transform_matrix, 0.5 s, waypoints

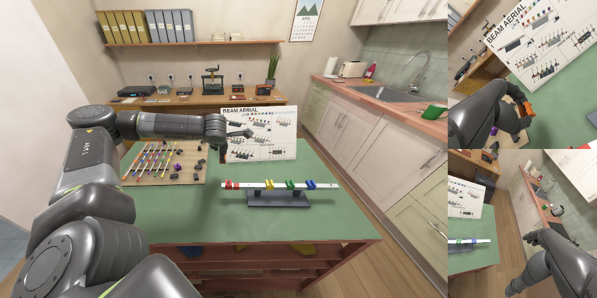R 444 -130 519, 0 0 -100, 100 0 0, 96, tips 15 -12 123, 21 106 124, 4 106 125, -13 107 122, -28 104 102. L 449 365 142, 0 0 -100, -80 -60 0, 25, tips 15 -26 124, 23 -66 125, 7 -66 125, -10 -42 56, -22 -42 51. Base. Head 38 36. Camera 75 56 555, 62 50 -61, 62 -79 -2
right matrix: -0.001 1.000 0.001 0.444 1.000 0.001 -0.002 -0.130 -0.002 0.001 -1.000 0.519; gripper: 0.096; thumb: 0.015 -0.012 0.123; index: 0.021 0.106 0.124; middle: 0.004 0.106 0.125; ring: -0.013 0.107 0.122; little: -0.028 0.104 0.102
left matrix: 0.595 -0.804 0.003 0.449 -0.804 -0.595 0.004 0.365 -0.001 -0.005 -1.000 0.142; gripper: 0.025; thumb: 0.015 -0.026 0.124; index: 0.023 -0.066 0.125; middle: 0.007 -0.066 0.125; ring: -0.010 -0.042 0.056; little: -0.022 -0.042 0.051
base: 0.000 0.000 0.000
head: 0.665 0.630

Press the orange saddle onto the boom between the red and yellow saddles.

right matrix: -0.001 1.000 0.002 0.445 1.000 0.001 -0.002 -0.130 -0.002 0.001 -1.000 0.519
left matrix: 0.609 -0.793 -0.002 0.437 -0.793 -0.609 0.001 0.244 -0.001 0.001 -1.000 0.133; gripper: 0.010; thumb: 0.016 -0.042 0.120; index: 0.022 -0.057 0.123; middle: 0.006 -0.060 0.123; ring: -0.011 -0.042 0.056
